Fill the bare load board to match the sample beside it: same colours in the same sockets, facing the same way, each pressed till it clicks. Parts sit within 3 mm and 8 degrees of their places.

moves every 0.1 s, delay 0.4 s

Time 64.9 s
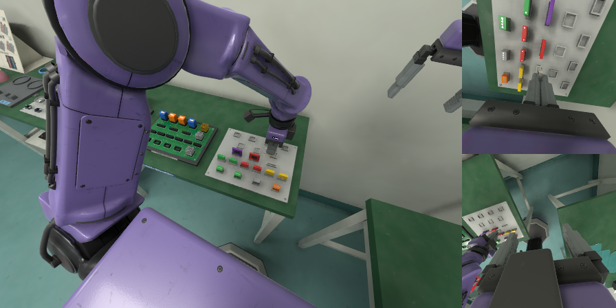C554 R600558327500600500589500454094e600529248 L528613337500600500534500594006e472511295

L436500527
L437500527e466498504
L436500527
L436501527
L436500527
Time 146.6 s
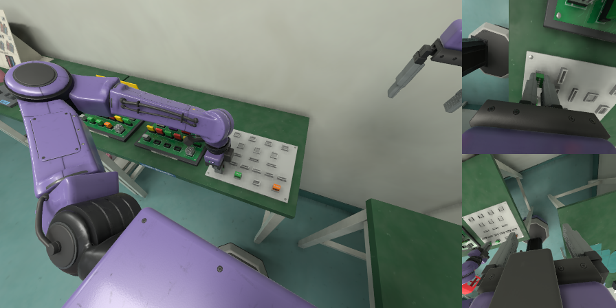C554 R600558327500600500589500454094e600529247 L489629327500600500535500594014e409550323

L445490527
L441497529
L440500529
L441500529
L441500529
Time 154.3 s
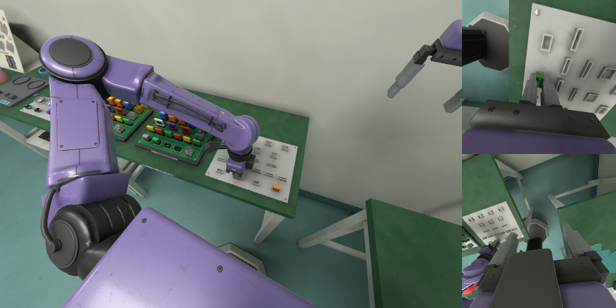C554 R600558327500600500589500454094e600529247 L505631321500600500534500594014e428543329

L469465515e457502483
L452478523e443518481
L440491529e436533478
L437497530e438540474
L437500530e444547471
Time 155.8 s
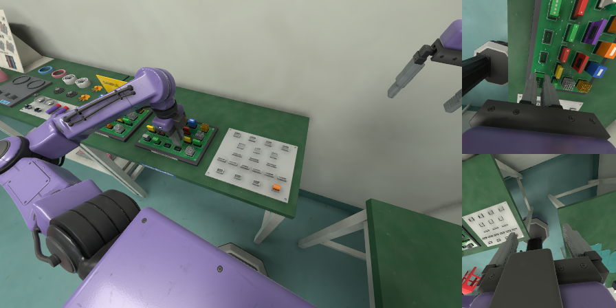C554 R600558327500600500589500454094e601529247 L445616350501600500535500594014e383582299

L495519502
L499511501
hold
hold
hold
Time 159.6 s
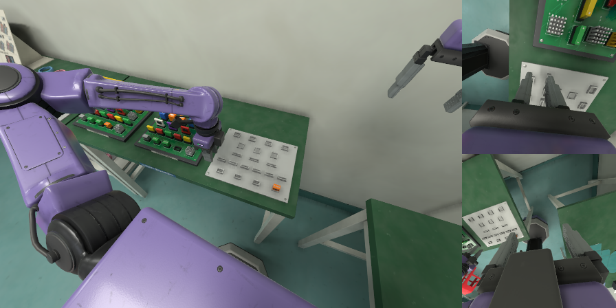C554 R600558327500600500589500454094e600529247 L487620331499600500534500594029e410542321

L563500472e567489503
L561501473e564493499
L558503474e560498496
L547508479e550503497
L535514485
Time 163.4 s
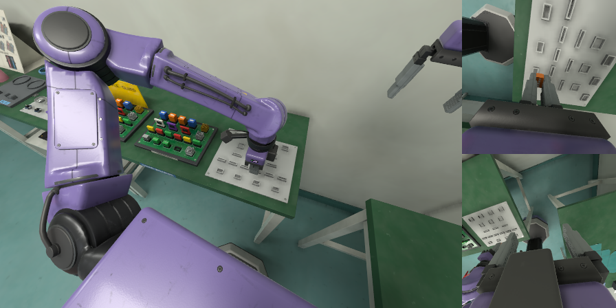C554 R600558327500600500589500454094e601529247 L512616321501600500534500594014e433533325

L437501528e440540476
L437501528
L437501528
L437501528
L439501528
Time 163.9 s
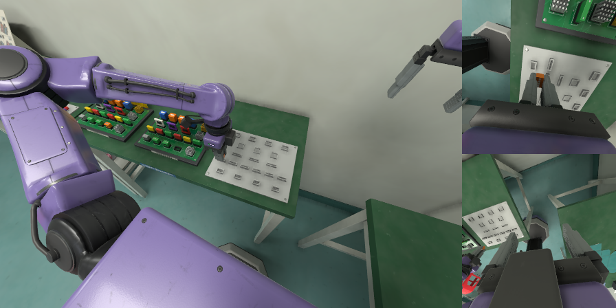C554 R600558327500600500589500454094e601529247 L485616333501600500534500594014e403546317

L441504527e477559473
L445508525e484549474
L458517518e490535479
L473523511e495525485
L488523505e498514492
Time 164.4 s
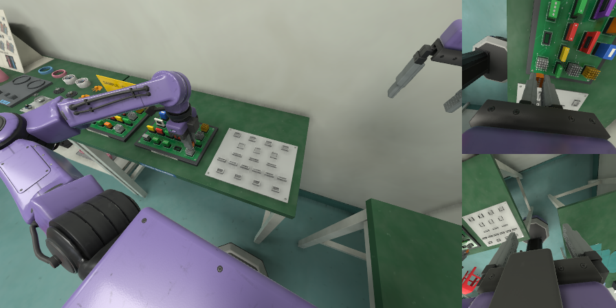C554 R600558327500600500589500454094e601529247 L458616345502600500535499594014e385573304

L496518502
L499511500
hold
hold
L500500500
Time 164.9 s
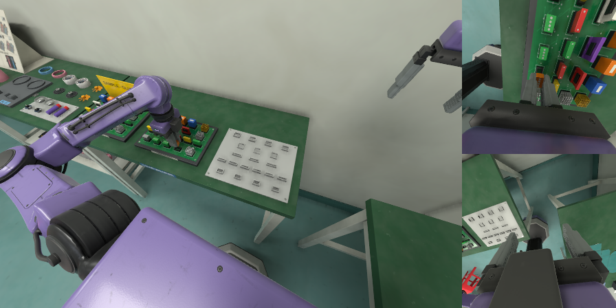C554 R600558327500600500589500454094e601530247 L447625350500600500534500594014e383584298

hold
L500501500
L500504500
L500507499
L500510500
L500512500
L500513500
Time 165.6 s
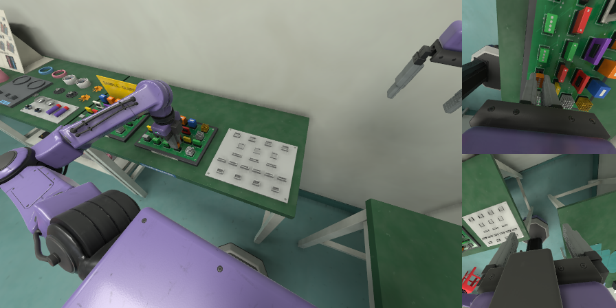C554 R600558327500600500589500454094e601530247 L446626350500600500534500594014e382585297

L500513500
hold
L500513500
hold
hold
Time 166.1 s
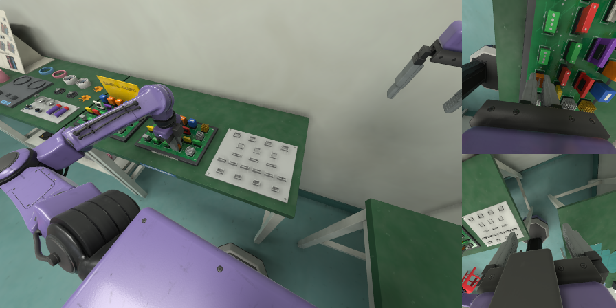C554 R600558327500600500589500454094e601530248 L446630351500600501534499594014e382585298

hold
L500506500
L500501500499500500510
L500500500
hold
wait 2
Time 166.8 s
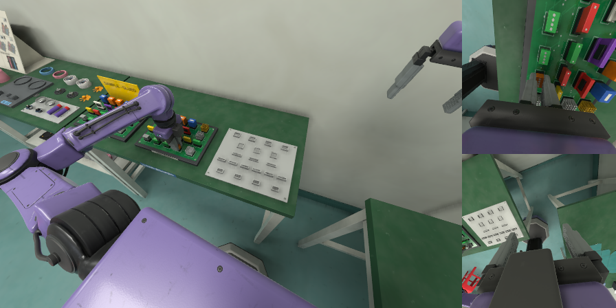C554 R600558327500600500589500454094e601530248 L446629350500600500534500594014e382585297

L500499500
L500497500
L500487500
L501474499
L503459499
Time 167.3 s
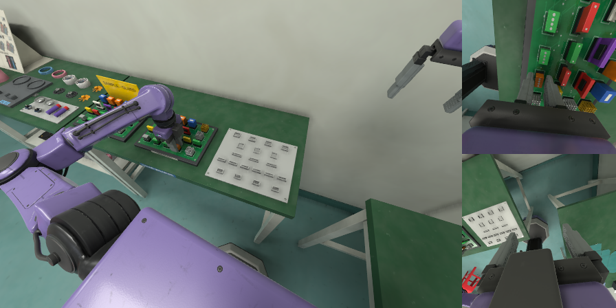C554 R600558327500600500589500454094e601530247 L446629350500600500534500594024e382585297

L507450497500500500540
L518447493500500500540
L531448489499500500540
L544456484499500500537
L552465481
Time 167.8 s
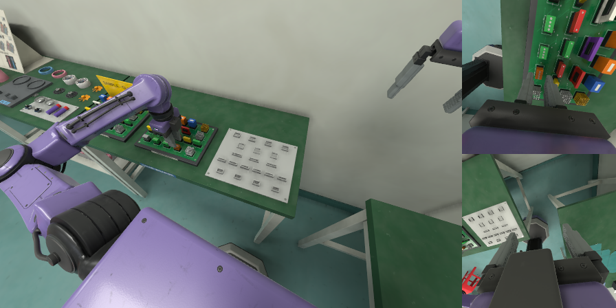C554 R600558327500600500589500454094e601530247 L447617350500600501534499594026e383581299

L554477480
L549486481
L533494487
hold
hold
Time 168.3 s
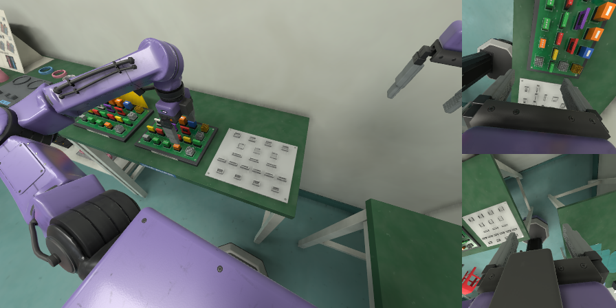C554 R600558327500600500589500454094e601530247 L465599343499600500534500594094e390559309

hold
hold
hold
hold
hold
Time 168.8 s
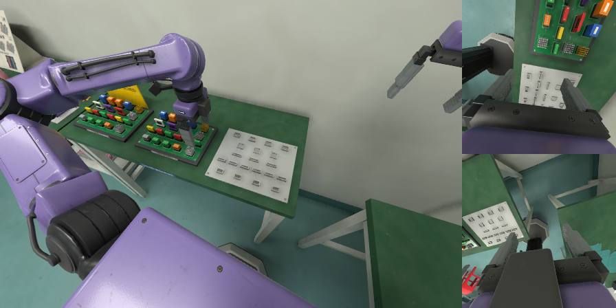C554 R600558327500600500589500454094e601530247 L474597340500600500534500594094e395552312

hold
hold
hold
hold
hold
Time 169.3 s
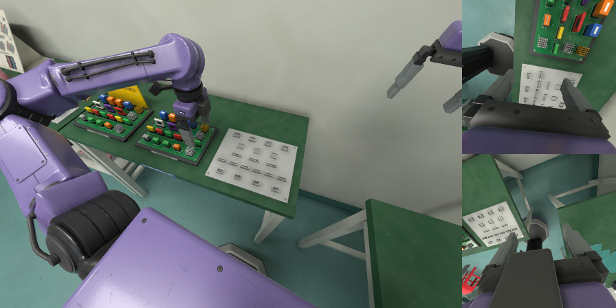C554 R600558327500600500589500454094e601530247 L474597340500600500534500594094e395552312

hold
hold
hold
hold
hold
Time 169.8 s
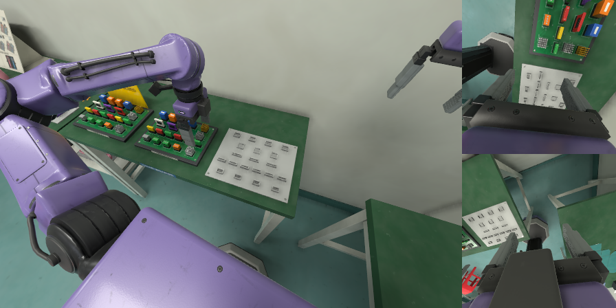C554 R600558327500600500589500454094e601530247 L474597340500600500534500594094e395552312

done
